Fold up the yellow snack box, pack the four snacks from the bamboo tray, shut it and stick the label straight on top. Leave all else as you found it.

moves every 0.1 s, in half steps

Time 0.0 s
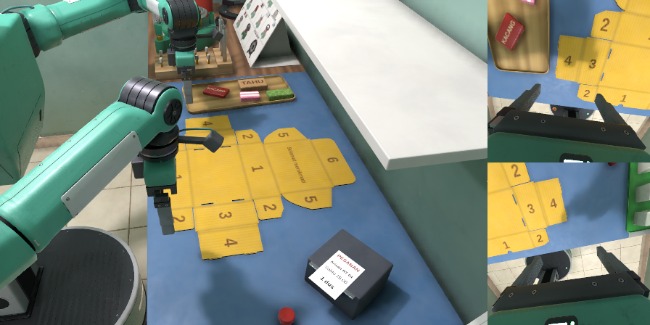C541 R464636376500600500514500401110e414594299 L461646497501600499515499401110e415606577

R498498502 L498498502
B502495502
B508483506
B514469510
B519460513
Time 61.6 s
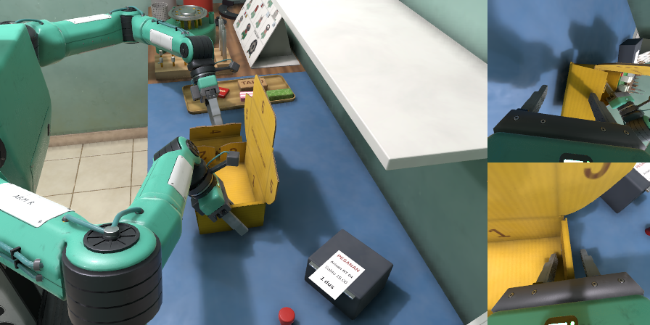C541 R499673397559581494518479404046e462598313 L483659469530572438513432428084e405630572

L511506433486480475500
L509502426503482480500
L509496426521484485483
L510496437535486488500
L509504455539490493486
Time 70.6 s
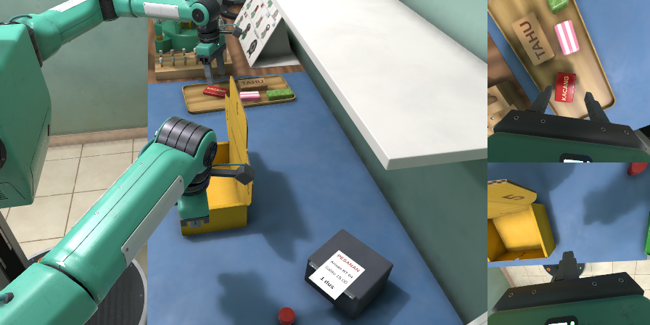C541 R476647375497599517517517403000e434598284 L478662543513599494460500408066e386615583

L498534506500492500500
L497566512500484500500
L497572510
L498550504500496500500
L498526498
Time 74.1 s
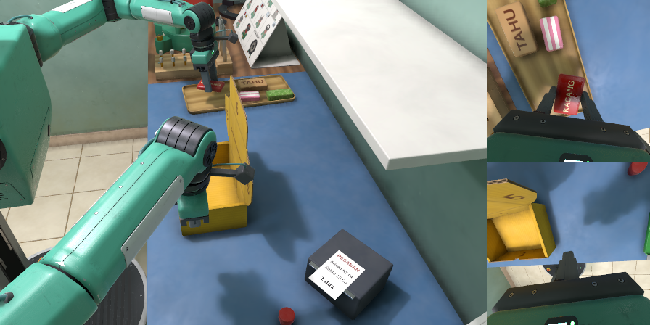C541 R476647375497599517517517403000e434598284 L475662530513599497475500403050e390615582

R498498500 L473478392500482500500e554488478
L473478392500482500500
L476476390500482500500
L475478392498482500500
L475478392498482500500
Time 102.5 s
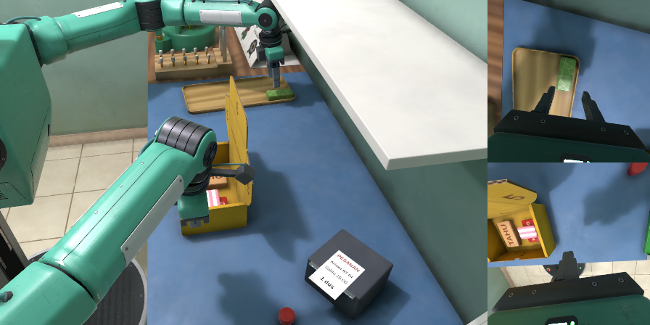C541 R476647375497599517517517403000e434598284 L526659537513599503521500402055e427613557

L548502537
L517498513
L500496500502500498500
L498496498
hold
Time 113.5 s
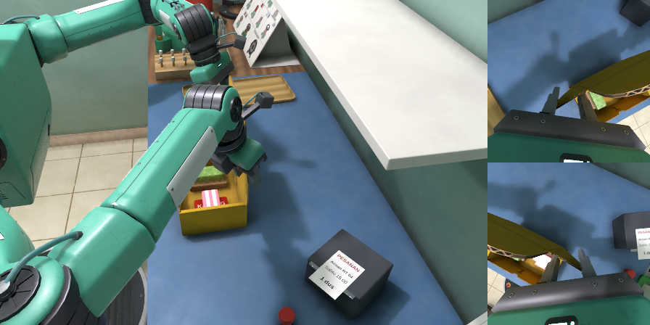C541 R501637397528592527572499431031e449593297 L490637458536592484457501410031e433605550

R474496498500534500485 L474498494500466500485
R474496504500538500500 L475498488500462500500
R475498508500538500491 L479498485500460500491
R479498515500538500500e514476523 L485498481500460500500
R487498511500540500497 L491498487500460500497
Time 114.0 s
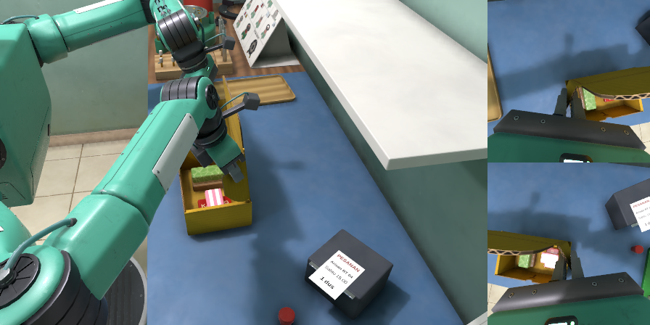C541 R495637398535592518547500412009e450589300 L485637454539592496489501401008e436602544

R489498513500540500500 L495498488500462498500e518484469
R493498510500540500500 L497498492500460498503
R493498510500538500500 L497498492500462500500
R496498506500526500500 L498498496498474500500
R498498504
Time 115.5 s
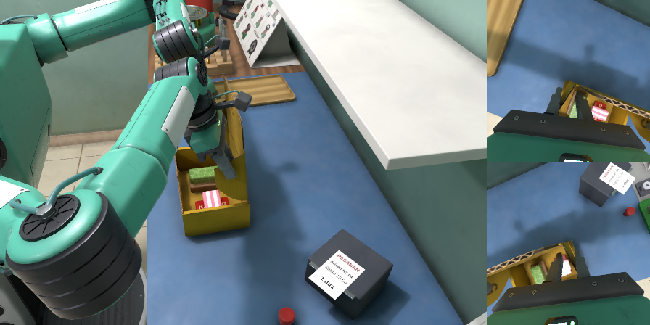C541 R493637400539592500499500400030e456583309 L484636452536592514537500407030e442596534

R457484453502472506500 L436460534494530506500
R449500456505482514500 L426452527487522515470
R450514466507486519500 L441442506487514517500e478484529
R454520473507488519470 L469436482489510515500e496474498
R461524483507492519500 L501432456491506511500
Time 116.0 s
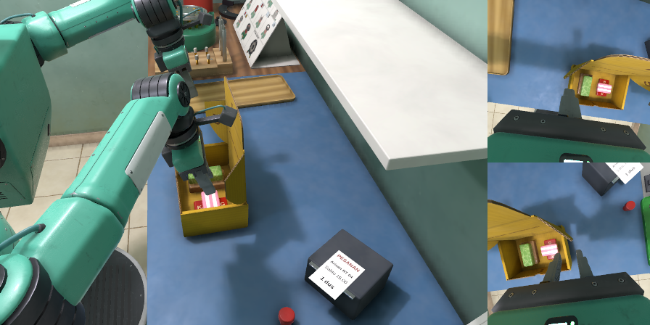C541 R481637390528595511517506402030e445589294 L470623455529596499519494402000e435593544

R468528494509496521500 L524434444495502508500
R476532502508496523500 L536436438498500506500e523446431
R479534509510496523500e500516496 L538436439498500506500e515434431
R479534513511498521500 L544438445498500504500e513444433
R477534514509498521500 L553444456498500504500
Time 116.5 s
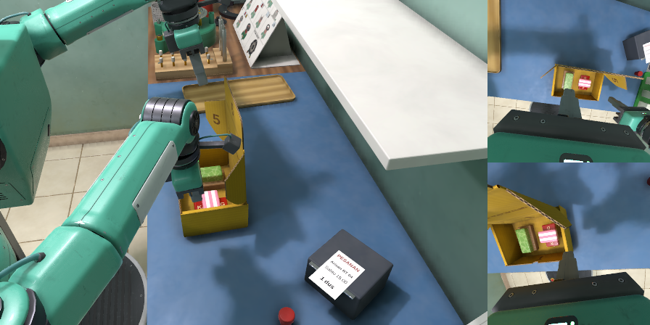C541 R475646390509598520518518403000e443594291 L479607440523597496518492402000e440579527

R479538513509496521500 L572460477
R483534513509496521500 L580474500
R487522509 L556488508
R492506505502500504500
hold
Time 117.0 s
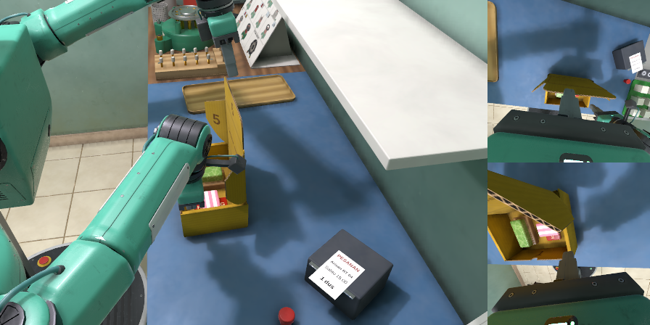C541 R472653393495597525517525405000e444598292 L493601437521598496518492402000e443577519

hold
hold
hold
hold
hold
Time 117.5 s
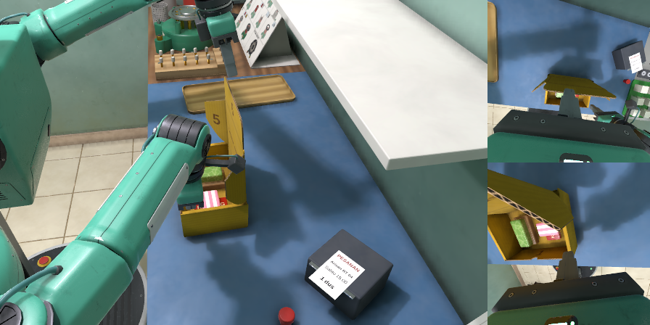C541 R472653393496597525517526405000e444598291 L493601437522597496518491402000e443578519

R498498504 L496498506
hold
hold
hold
hold
R502510500500496500500 L494512498500498500500
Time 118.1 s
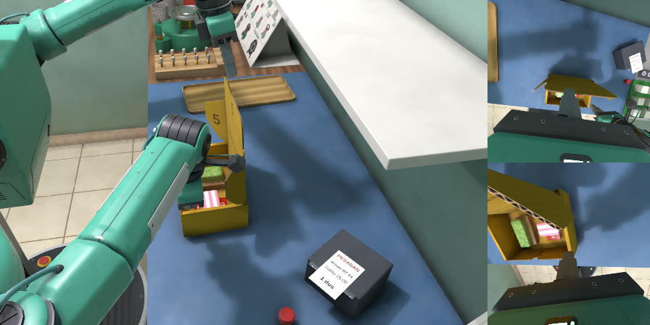C541 R472653393496597525518526405000e444598292 L493601437522597496518491402000e442578519

R506522500500494500500 L490524495500494500500
R504526502 L492528495
R500520504500498500500 L496520500
R498514506 L498514502
R498512506 L498510504
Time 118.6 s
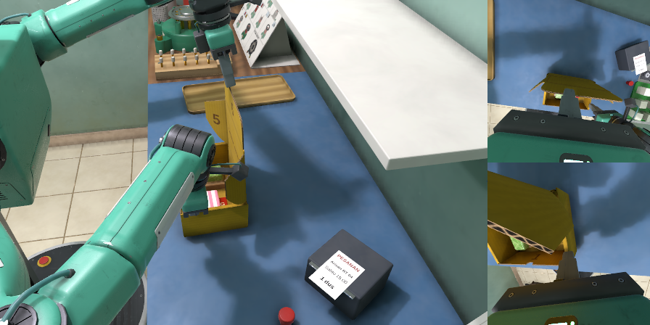C541 R473659393495597525520526406000e445601292 L492607436522597496521491403000e443580520

L496506502
L498506502
hold
hold
L490506501
L482506499
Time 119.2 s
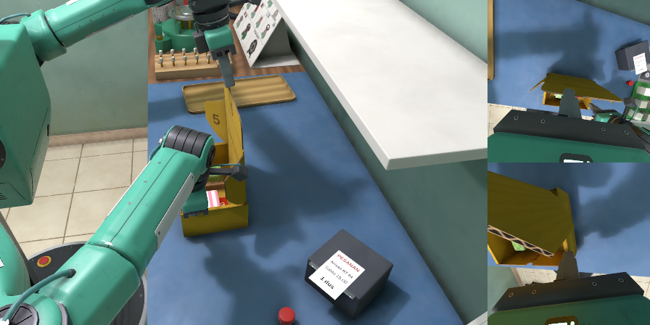C541 R473659393495597525520526406000e446601292 L491607436522597496521491403000e443581520

L476506498
L472508498e498498506
L470510496500500500500e498498506
R496502502500500500500 L468516496
L468526496
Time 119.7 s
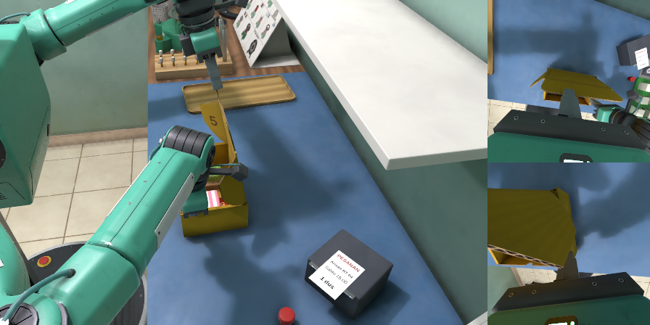C541 R473659393495597525520526406000e446601292 L485608435523597496521491403000e442580522

L472538496
L476554498
L482566499
L492564501
R500502502 L498554502
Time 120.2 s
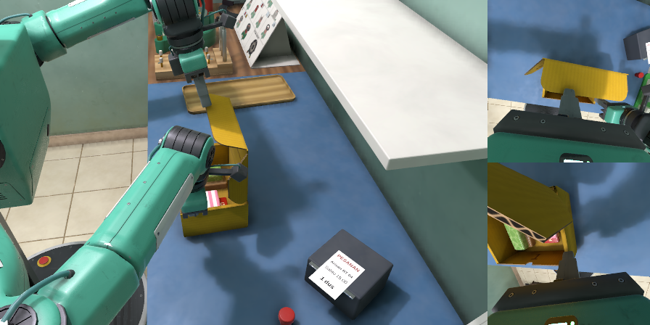C541 R472659393494597525520526406000e445601292 L479619434522597496521491403000e443585524

L506548504
L512546505500500498500
L508546505503500486500e499510508
L502546502506498474500e498502506
Re502496502 L506540502506498466500
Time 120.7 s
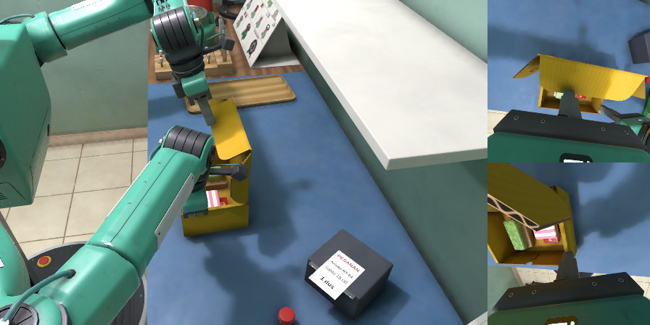C541 R473659394495597525520526406000e445601292 L481630434528596497521491403000e444589525

R498502502 L518534505506496466500
L526526508506498468500
L528522508506498472500
L528518508
L524512508502498494500
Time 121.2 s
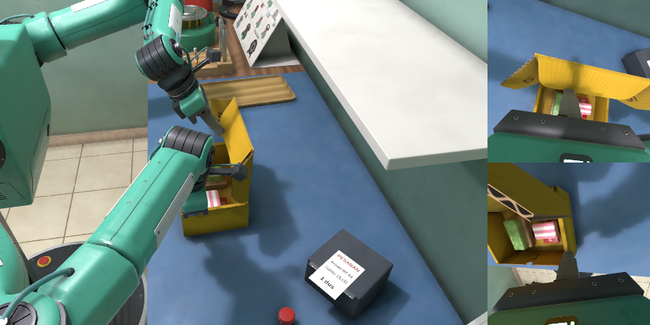C541 R473659394495597526520526406000e445600292 L487637435553585503520491403000e444590525

L514506507
L500502502500500500500
L466494496498500504500
R498498502 L435484487497500508500
R498480496 L421472484497502514500e499484492
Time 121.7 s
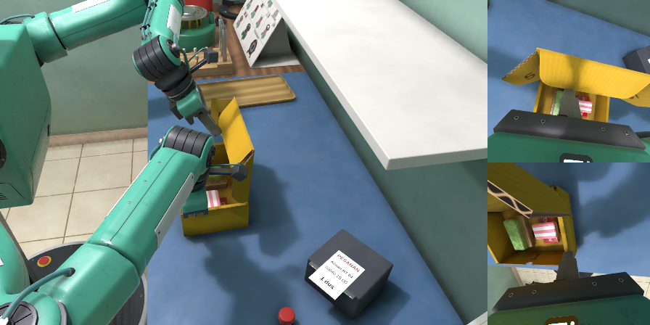C541 R473659394495597525520526406000e445600292 L485637435552585503521491403000e444590525

R503460488500502500520 L425468489495502520520e494480504
R516446477504508504500 L446476520484498523500e483506541
R526444470510514507500 L470490556476494524500
R534444466511518509500 L484500579470492526500
R535446464509520509500 L488502579470490524500
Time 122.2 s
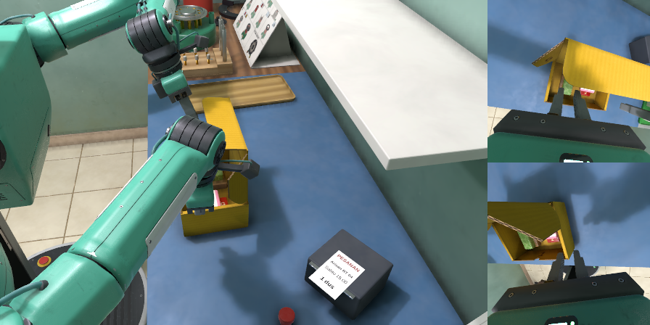C541 R478647387493595531511532406020e440599288 L471633442534594490526481405020e438593539

R537446462509520511500 L487500577470490524500
R539448465511520511500 L487498575470490524500
R544452469509520509500e492492495 L489498575470492524500
R552460478507522509500e504488504 L493500574472490524500
R561472490503522510500e523486520 L507500569474488522500
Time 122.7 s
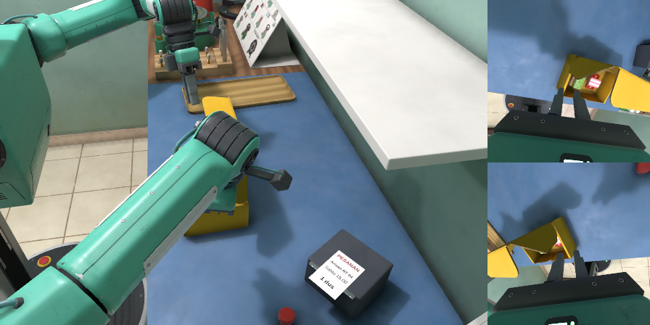C541 R488635379491591540493540408020e436598285 L469633460517594469538465414020e423606561

R568486501499522510540 L526498564479484521500
R567492517497520510540 L556498554485478519500
R560490532497520508540 L582494536493472516540e515496487
R543486549498518506521 L587488490499474512540
R526486558498514504500 L575480455499478508540
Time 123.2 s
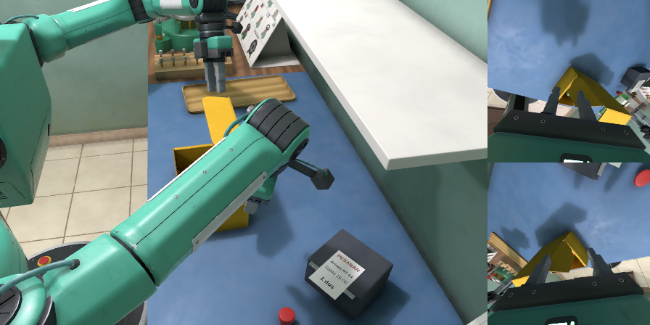C541 R505631384491591541471537412075e447594295 L485632472508590458561462430045e422609562

R509490541 L543486457500488504530
R501494518500502500500 L515494481
hold
hold
hold
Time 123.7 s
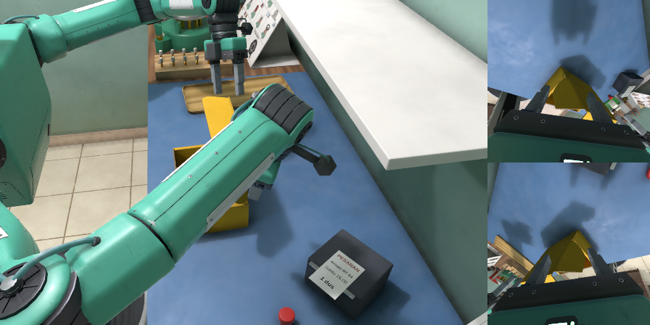C541 R507630390491591541468537413075e450593299 L490630466509591458565463434075e427607556

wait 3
L498498500
hold
L498498500
hold
hold
R476498534500512504500 L497498462500490504500
R455498565497524510500e515484521 L495498427499480508500
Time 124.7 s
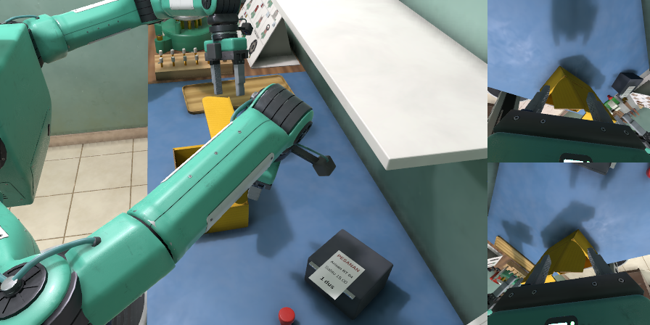C541 R507630390491591541467537413075e450593299 L491630466509591458566463434075e429607555

R454500557497524510500e511480519 L487500431499478510500
R464504532499520508500 L481502459497482508500
R468504522 L478506472498488504500
R472504522500504502500 L480506471
R476502526 L486504469
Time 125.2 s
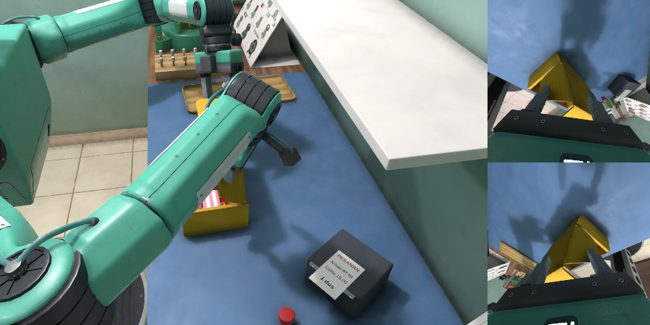C541 R497631401492591542451533419075e451590301 L487631452509591459577467445075e433606549

R480502529 L492502467e516492477
R486502531 L498502468
R488504529 L500504470
R477514516 L486514477
R464526503 L469526484
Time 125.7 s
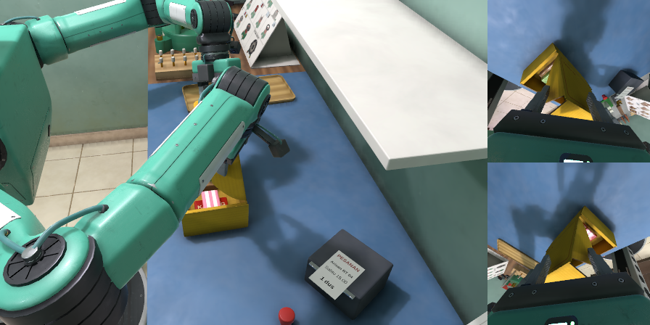C541 R493633408492591541451532419075e453589304 L486632443509591459577468445075e436605545

R458536495 L459536489
R460540495e489512481 L460538493
R464544496e491512485 L464544496
R470542494500498500500e493514487 L470544498500502500500
R479534487500490496500 L476536506500510498500
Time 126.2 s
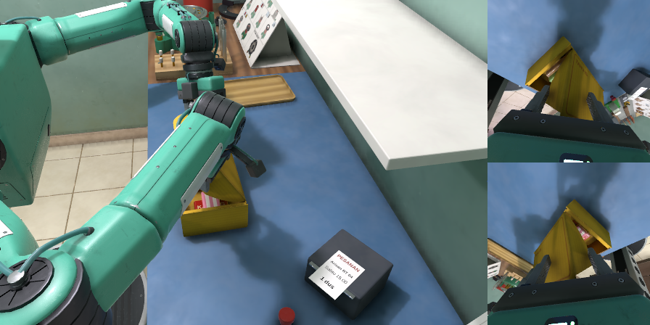C541 R483644406492591542451533419075e450593299 L477643441509591459577467445076e435610548

R487522481501482492475 L479522515502518494490
R487518485501480490500 L481518511503522490490
R484516493503480492500 L482516503503520490490
R486512499500486496500 L490510499500514494484
R494504502500494498500
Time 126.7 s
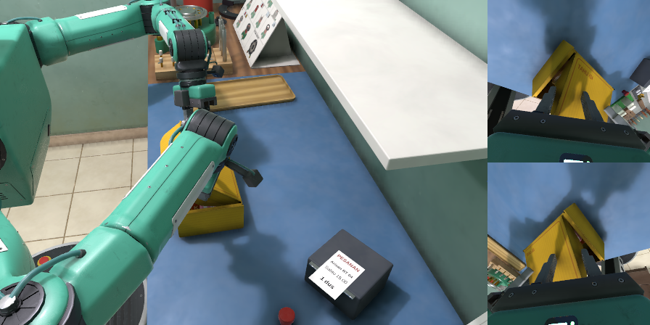C541 R480649403491590542466537413051e448597296 L473648443509591459565463434051e433613550

L498500500
hold
hold
hold
R492498495 L489482541
R487496487500500500512 L474466580502502500460
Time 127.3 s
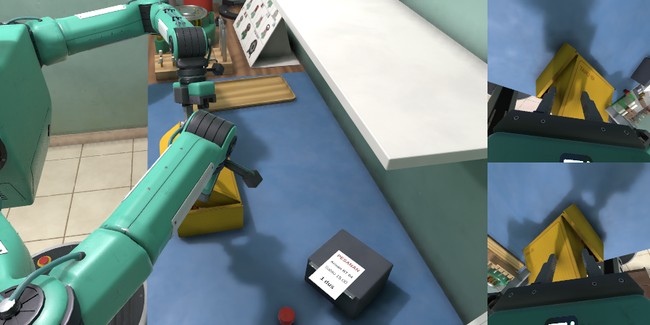C541 R480649402491590542467537413051e448597295 L472646448509591458565463433049e431613552

R485496485 L444458580504508500460
R485496487500500500521 L417464546506518502460e459478541
R487500485 L397474507508528503500e481476519
R489500485500500500509 L393482479510532503500
L420490446510526495500
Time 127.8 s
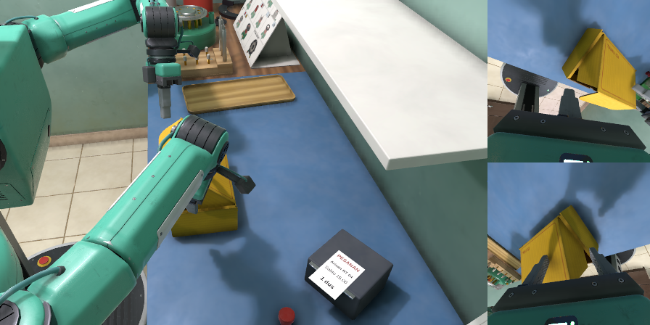C541 R477649399492590542466537413082e444598291 L452640454501593462552467421000e423608561

R496498498 L457498421511520485500
L497506402512514477500
L522510391512510473500
L532508388510506471500
L531510396508506470500
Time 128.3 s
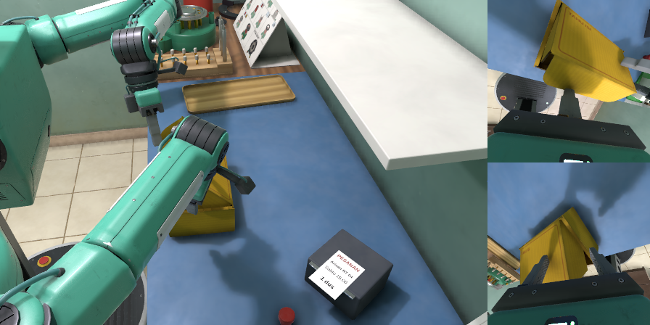C541 R477649399491590542467537413082e443598291 L452641427518594472535468412000e440600537

L530518438505504480500e533486432
L527530480
R496502504 L526536506
R494504504 L523538510
R492506499 L524534508
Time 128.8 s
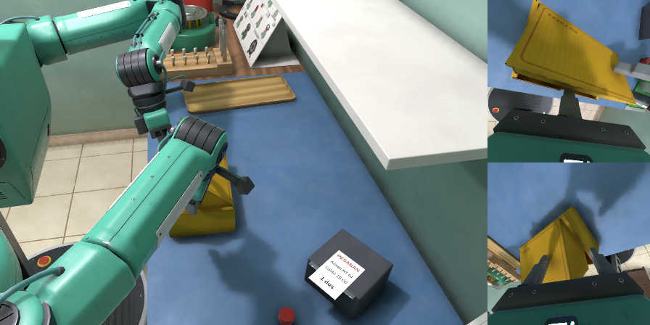C541 R476649399492590542466537413082e443598291 L459650422523594474532467411000e445602529

R490508497 L522530506
R490510497498500500500 L514524505
R488512499 L504520502
R488514499 L496514502
R488516499 L490510499
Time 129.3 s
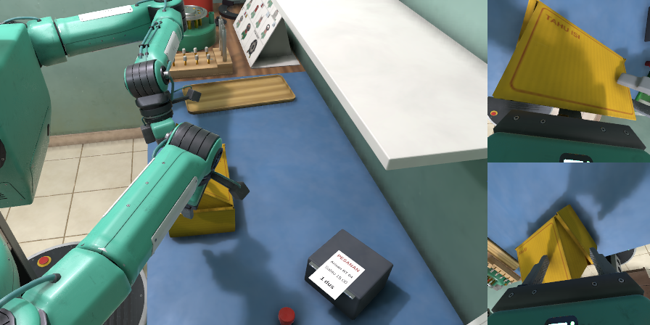C541 R474651398492590542466537414083e443599290 L461656422523594474532467411000e445606530

R488520499 L488504499
R486524499 L482500499
R488528499 L470492506
R488534499 L459482517
R488534499 L467474546498506504500
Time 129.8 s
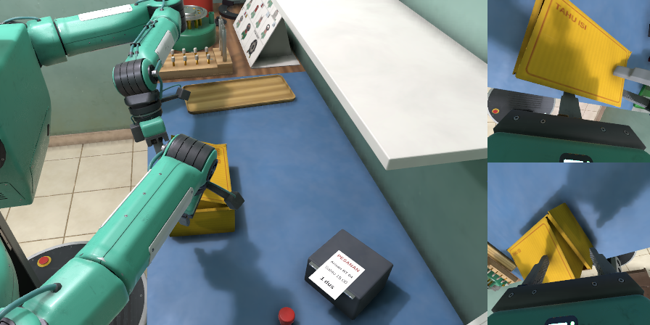C541 R472658398492590543466538414083e442601289 L454655424522594474532467411000e444606531

R490528499 L479472573495512510500e454496583
R494524500e506500506 L488474589495516514500
R496520500 L490474592495516514500
R498514500 L492472592495518514500
R498512500 L496474588495516514500
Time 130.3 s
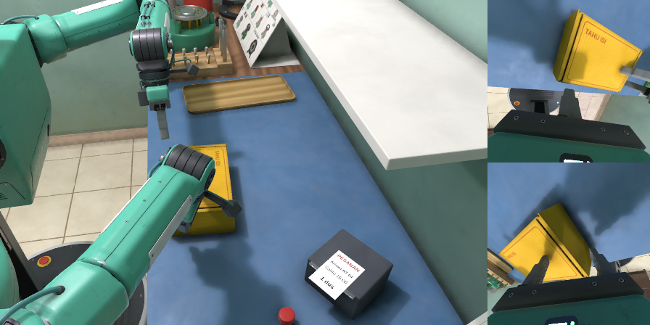C541 R471662398492590542467537413082e442602289 L452648447508594467522466409000e430607553

R498508500 L517468575497512510500
L536466559497508508500
L530476532500506504500
L513490511
hold
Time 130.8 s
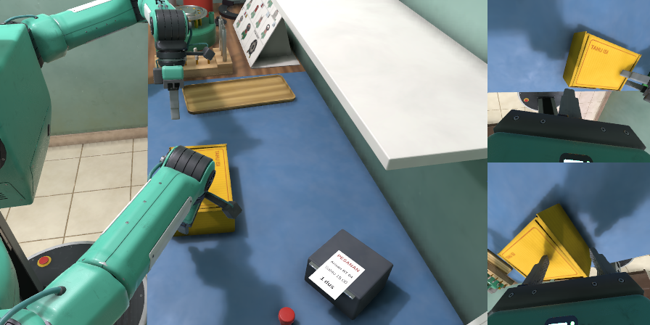C541 R471663398492590542467537413082e442602289 L457642457502594465518466408000e423607561

hold
R498468500
R498440500
R498446502
hold
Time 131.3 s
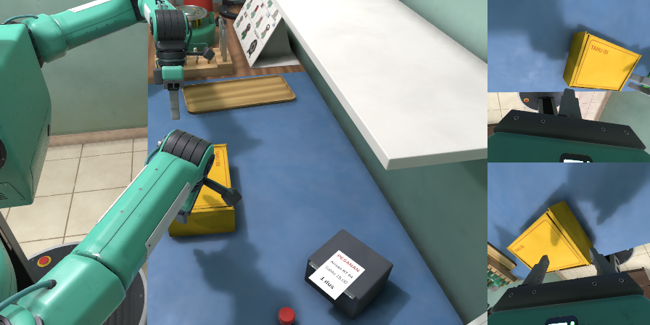C541 R471654398492591541466537413082e441600289 L457642457502594466518466408000e423607561

hold
hold
hold
B499500500
B491501500
B479502500
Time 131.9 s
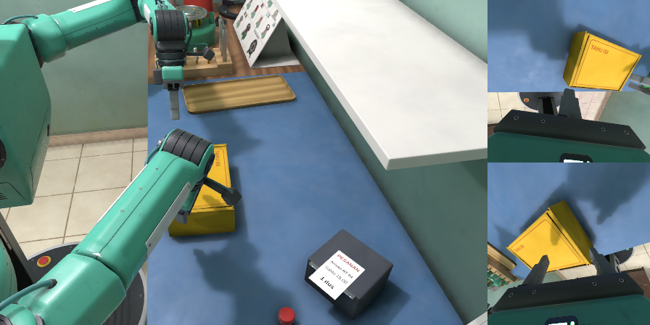C541 R471655398491591541466536413082e440600289 L457643457501594466518466408000e422607561

B470503500
B475502500
hold
hold
L512506503
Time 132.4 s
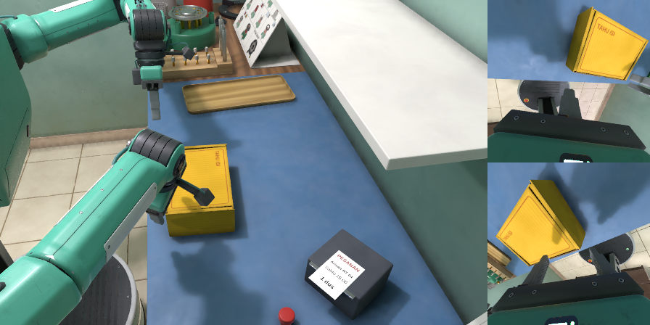C541 R461654396492591541466537413082e431600288 L447642456502594466518466408000e413607560

hold
hold
hold
hold
hold
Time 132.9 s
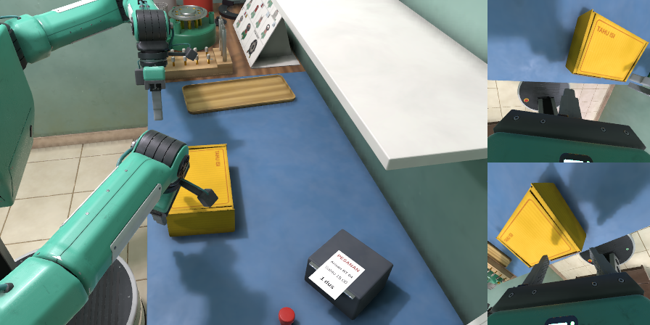C541 R461654396492591541466537413082e431600288 L447642456502594466518466408000e413607560

hold
hold
R536482476507510492460
R574468451513518485460
R595462436515522481460
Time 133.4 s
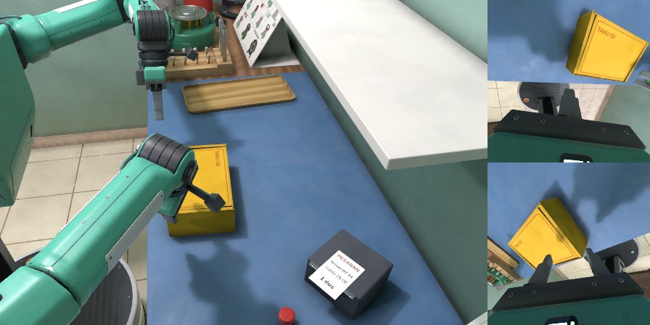C541 R469651392499589546463542417057e427601284 L447642456502594466518466408000e413607560

R593464436515522479479
R595466436515524479500
R595470434515524479500
R595476434515524479500e469506482
R595482432515524479500
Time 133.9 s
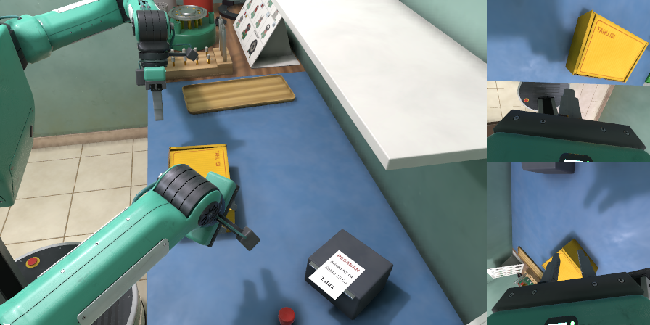C541 R493644375524580556457560433036e416605277 L447642456502594466518466408000e413607560

R593488430518526477500
R591496428518526477500
R591504426518526477500
R591510428518526477500
R589514426518526477500
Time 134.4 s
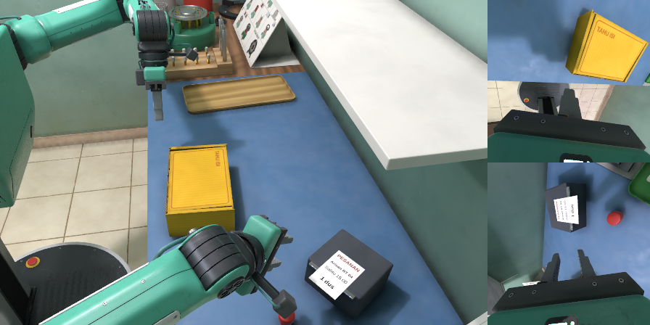C541 R518644356551563558457578454036e411609274 L447642456502594466518466408000e413608560

R581514431515524479500
R551508455509516487500
R519502485504508494500
hold
hold
